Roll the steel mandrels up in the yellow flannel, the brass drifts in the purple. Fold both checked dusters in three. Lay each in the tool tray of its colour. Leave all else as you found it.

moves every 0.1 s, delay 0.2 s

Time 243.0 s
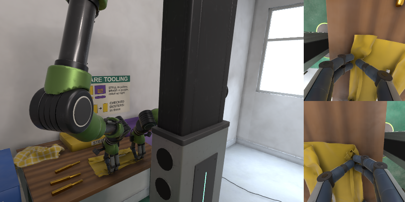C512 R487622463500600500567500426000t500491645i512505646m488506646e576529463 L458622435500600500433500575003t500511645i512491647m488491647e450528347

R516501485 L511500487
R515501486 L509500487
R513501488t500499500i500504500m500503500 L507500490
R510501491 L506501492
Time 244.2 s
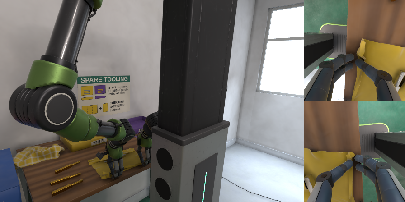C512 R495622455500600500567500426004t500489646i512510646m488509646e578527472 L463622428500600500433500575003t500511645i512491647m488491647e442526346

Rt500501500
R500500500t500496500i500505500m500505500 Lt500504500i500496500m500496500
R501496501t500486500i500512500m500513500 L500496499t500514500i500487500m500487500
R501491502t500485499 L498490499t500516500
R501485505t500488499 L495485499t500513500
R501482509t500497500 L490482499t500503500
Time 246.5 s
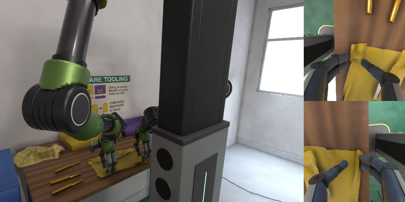C512 R491618461500600500567500426028t500477645i512522646m488522646e579528466 L454618433500600500433500575028t500523645i512478647m488478647e453526343

R497511500 L500511503
R499507500
hold
L500501500
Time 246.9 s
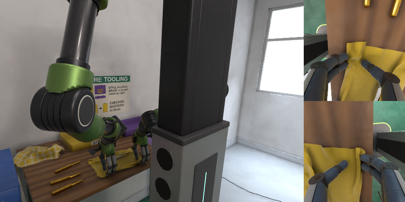C512 R489622460500600500567500426028t500477645i512522646m488522646e576529465 L454622434500600500433500575028t500523645i512478647m488478647e454527345

R500500500
Rt500503499i500497499m500498499
Rt500505499i500496499m500496499
Rt500511497i500491498m500492498 Lt500495500i500505500m500505500
Rt500517493i500486495m500486496
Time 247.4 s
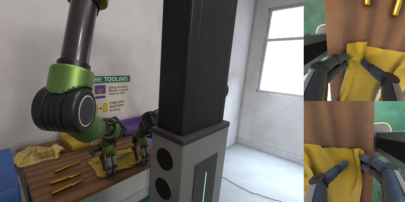C512 R489622460500600500567500426022t500480644i512519646m488520645e576529465 L454622434500600500433500575028t500523645i512478647m488478647e454527345

R499500501t500521491i500483494m500483494 L499500500t500495500i500505500m500505500
Rt500516493i500486495m500486495 L499500501t500495500i500505500m500506500
R499500501i500490497m500490497 Lt500495500i500505500m500505500
R499500501t500508497i500492498m500490497 L499500501t500495500i500505500m500506500
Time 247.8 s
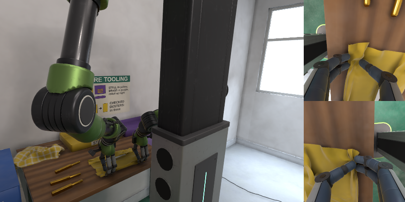C512 R489622461500600500567500426000t500497638i512505641m488508642e576529465 L453622435500600500433500575017t500518645i512483647m488484647e455527345

Rt500509497m500489497 L499500501t500495500i500505500m500506500
R499500501i500492497m500489496 Lt500495500i500505500m500506500
R499500501t500510495i500491496m500488495 L499501501t500495500i500506500m500506500
Rt500511494m500487494 Lt500495500i500506500m500506500
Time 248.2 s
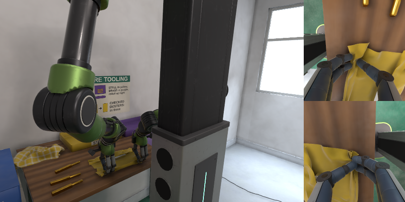C512 R489622461500600500567500426000t500498639i512504642m488507644e576529465 L453622435500600500433500575005t500512646i512489647m488490647e455527346

Ri500491496 Lt500494500i500506500m500506500
Li500506499m500507499
Lt500498499i500505499m500504499
Rt500511495i500490496 Lt500488494i500510496m500511495
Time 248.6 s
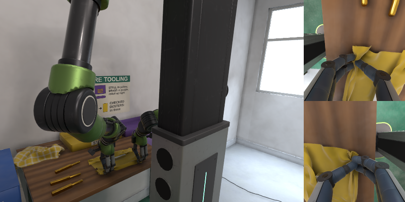C512 R488622461500600500567500426000t500498639i512503642m488507644e576529464 L453622435500600500433500575000t500509647i512494648m488494648e455527346

Lt500479489i500516492m500518491
Rm500487494 Lt500472484i500521488m500523487
Rt500512494i500490495m500486494 Lm500522488
hold
Ri500489495
Rt500512493m500485493
R500499500 L500500500
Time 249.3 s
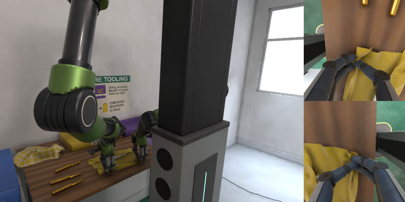C512 R488622461500600500567500426000t500499640i512503643m488507644e576529464 L453622435500600500433500575000t500508646i512496647m488496647e455527346

R499496501499500499500t500512493i500488494 L499497501499500500500
R498492503498500499500 L498493502498500499500
R496485505497500497500 L497487503497500497500
R495481506496500497500 L496482504496500496500
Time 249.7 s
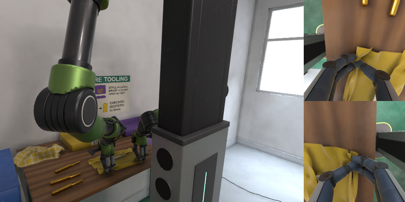C512 R488622461501600500567499426000t500499640i512503643m488503643e576529464 L453622435500600500433500575000t500508646i512496647m488496647e456527346

R493477507496500496500 L495480505496500496500
R492477508496500496500 L494479507496500496500t500475485
R491478509496500496500 L493480508496500496500
R491479510496500496500 L492481508496500496500
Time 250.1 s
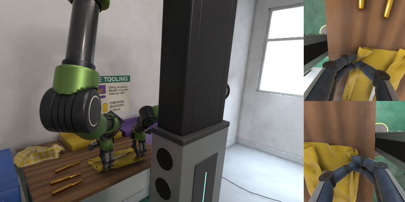C512 R487616463504600495567494426000t500500640i512503643m488503643e576529460 L452617437504600496433506574000t500507646i512496647m488496647e459528346

R490480511496500496500 L492481509496500497500
R489481511497500496500 L491482509496500497500
R488481512497500497500 L490482511496500497500
R488482513497500497500 L489483511496500497500
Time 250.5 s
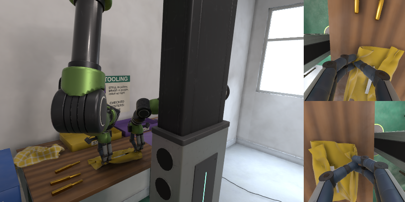C512 R484609466508599491566488426000t500500640i512503643m488503643e574530456 L449610439508599491434512574000t500507646i512496647m488496647e463529349

R487482514497500497500 L489484512496500497500
R487483514497500497500 L488485513497500497500
R488485514 L489487512
R488487513498500498500 L489488511498500498500
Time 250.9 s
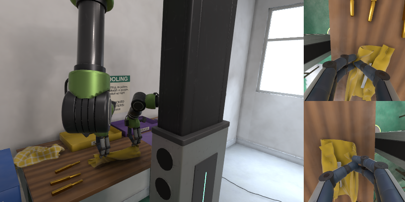C512 R480604471512599487566483427000t500500640i512503643m488503643e569532453 L446605443511599487434517573000t500507646i512496647m488496647e465531355

R491490510 L492491508
R493493507 L494493507
R496496504
hold
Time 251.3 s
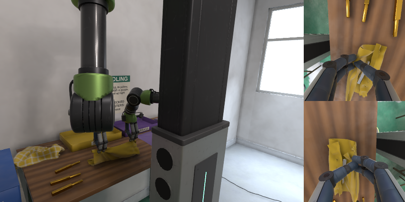C512 R476600475514598485565480427000t500500640i512503643m488503643e564533452 L443602447513598485435520573000t500507646i512496647m488496647e465532359

hold
hold
hold
hold
R500498499
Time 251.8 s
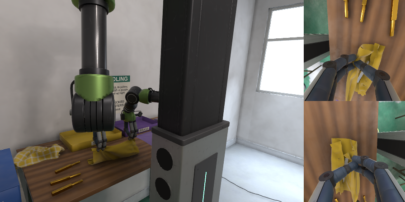C512 R476599475514598485565479427000t500500640i512503643m488503643e563533452 L442601447513598485435520573000t500507646i512496647m488496647e465532360

R500496500 L500499500
R500492500
R499490500
R499488500
R499488500
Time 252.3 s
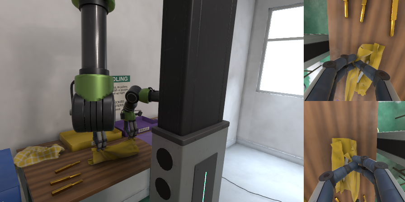C512 R475597476514598485565480427000t500500640i512503643m488503643e563533452 L442601447513598485435520573000t500507646i512496647m488496647e465532360

R499489500 L500499500
R499490500
R499492500
R499494500
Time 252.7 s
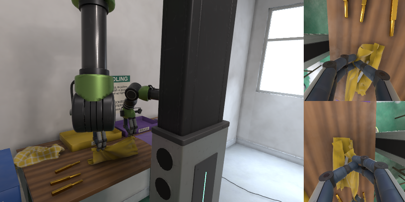C512 R475593476514598485565480427000t500500640i512503643m488503643e563533452 L442601447513598485435520573000t500507646i512496647m488496647e465532360

hold
hold
hold
hold
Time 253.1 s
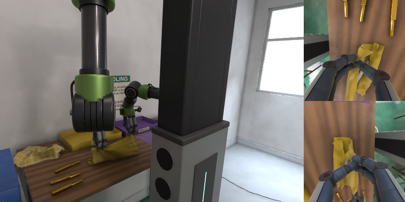C512 R475592476514598485565480427000t500500640i512503643m488503643e563533453 L442601448513598485435520573000t500507646i512496647m488496647e465532360

hold
R501499499
hold
hold
R501500499
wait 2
R497499503 L497499503
R492499508501500501500 L494498506
R486499515 L489497512501500501500
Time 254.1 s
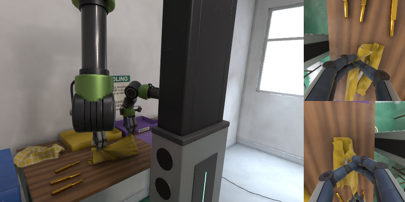C512 R475592476514598485565480427000t500500640i512503643m488503643e563533453 L442601448513598485435520573000t500507645i512496647m488496647e465532360

R481499520502500502500 L485497516502500502500
R478500524502500502500 L482499519502500502500
R476503525503500502500 L481500520502500502500
R476507525502500502500 L481502520502500502500
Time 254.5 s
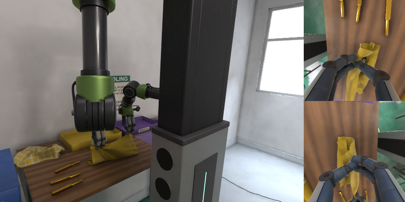C512 R470592480513598486565481427000t500500640i512503643m488503643e557534453 L438600451512598486434519573000t500507645i512496647m488496647e465533364

R477511525502500502500 L480505520
R478515524 L481508520
R479518523 L481510520502500501500
R480520522502500501500 L482512519502500502500
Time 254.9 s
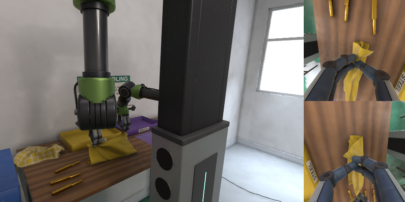C512 R463595489511599488566484427000t500500640i512503643m488503643e549535455 L432601458511599488434517573000t500507645i512496647m488496647e464535372

R482521520502500502500 L484514517
R484522518502500502500 L485515516502500502500
R486524516502500502500 L487517513502500502500
R488527515503500502500 L488519512502500502500
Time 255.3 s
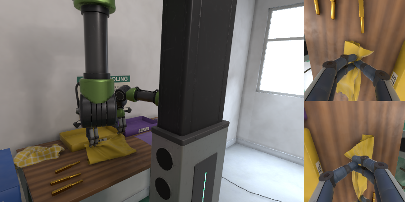C512 R456601496510599489566485426000t500500640i512503643m488503643e542535457 L426606465510599489434515574000t500507645i512496647m488496647e462535378

R489529514503500502500 L490521511502500503500
R491529511503500502500 L492522509503500503500
R492526509502500503500 L494521507
R495521506 L496517505
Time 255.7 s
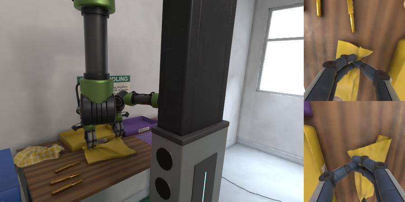C512 R452610501508599492566488426000t500500640i512503643m488503643e536535460 L423612469508599491434512574000t500507645i512496647m488496647e460535383

R497515504t500492506i500503503m500503503 L497512503502500501500
R498509502501500501500t500494506i500502503m500502503 L498507501
Ri500500503m500500503
Rt500501500i500497499m500497499
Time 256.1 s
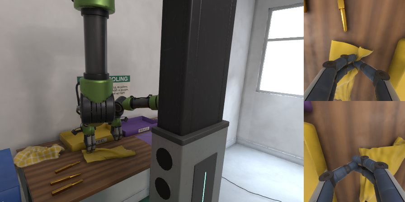C512 R450617504506600493566491426000t500497642i512504645m488505645e534535461 L421617471506600493434509574000t500507645i512496647m488496647e460535385

Rt500513493i500489495m500488495
Rt500522487i500482490m500482490
Rt500516492i500487494m500487494
Rt500508496i500493497m500493497
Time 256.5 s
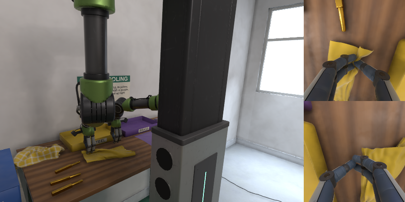C512 R450618504506600493566491426000t500497643i512503646m488503645e534535461 L421618471506600494434509574000t500507645i512496647m488496647e460535385

Rt500501500i500498499m500498499
Rt500498501i500501500m500501500
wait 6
L500500500t500478487i500517491m500519490
L500501500t500491494i500504496m500506495
L500502500t500507499i500490499m500491499
L500503500t500513500i500485500m500486499
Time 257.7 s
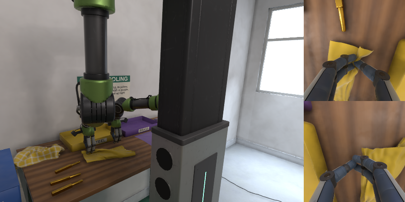C512 R450618504506600493567491426000t500496644i512504646m488504646e534535461 L421618471506600494434509574000t500507645i512496647m488496647e460535385

L500504501t500515501i500484501m500485500
L500504501t500509501i500491501m500490501
L500503501t500502501m500496501
L500503501i500501500
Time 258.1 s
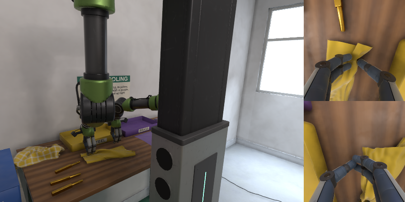C512 R450618504506600493566491426000t500496644i512504646m488504646e534535461 L420619471506600493434509574021t500520645i512482646m488482646e459535385

L500502500t500499500i500501500m500501500
hold
hold
Ri500499500 L500500500
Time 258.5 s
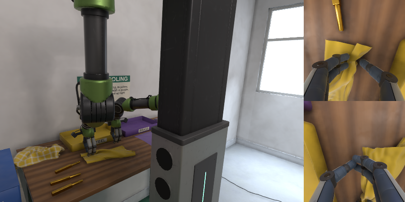C512 R450618504506600493566491426000t500496644i512504646m488504646e534535461 L420620472506600493434509574022t500520646i512481646m488480647e459535386

hold
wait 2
R501494496501503501500t500499500 L500494500
R502489492501505501500t500489502i500510502m500510502 L498489500
R503482485502509502500t500475503i500530503m500530503 L496482500
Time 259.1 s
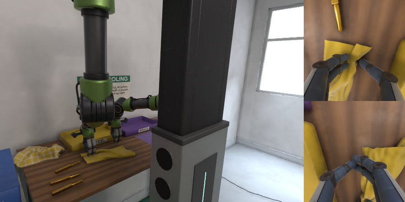C512 R450617504506600494566491425000t500496644i512504646m488504646e534535461 L420620472506600494434509574022t500520645i512481646m488481647e459535386

R504480478502512502500t500464502i500535502m500535502 L494479498
R506482473503514502500t500466500i500534499m500534499 L492478496
R507487469503515502500t500478498i500521497 L492481492
R507492465502514502500m500511498 L491483489
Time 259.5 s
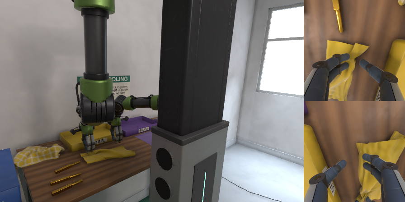C512 R451612498503600495557494418058t500462647i512537649m488537649e539535458 L418614472506600494433509574022t500520645i512481646m488481647e459535385

R508494463502514501500t500496499 L489485485
R509496460502513501500 L486487482
R510496459502513501500 L484489479
R510497460502511501500 L484492478
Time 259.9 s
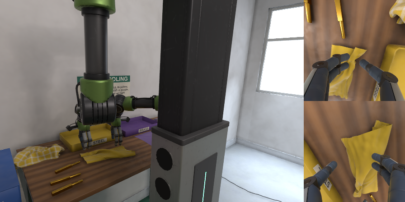C512 R453610487501600498544498410079t500451645i512548647m488548647e543535457 L415609468506600494433509574022t500520645i512481646m488481647e461535382

R509498463501510501500 L485494478
R508499470501507500500 L488496482
R506500477500505500500 L491498486
R504500486500503500500 L495499491
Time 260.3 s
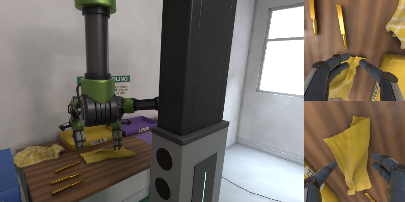C512 R455609475500600500533500406079t500451645i512548646m488548647e546535457 L409607461506600494433509574022t500520645i512481646m488481647e463535379

hold
hold
hold
hold
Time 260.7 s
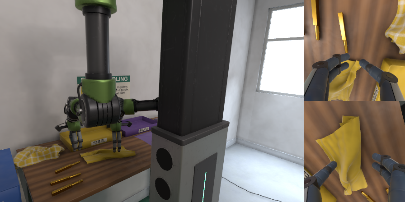C512 R456609472500600500531500405079t500451645i512548646m488548647e546535457 L408607459506600494434509574022t500520645i512481646m488481647e463535379

hold
hold
L501499500
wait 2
R501502500500501500500t500502500i500498500m500499500
R502505501500503500500t500508500i500494500m500495500
R503510503500504500500t500503500i500498500m500498500
R504513504500505500500t500508500i500493500m500493500
R504516503500505500500t500498500i500501500m500499500
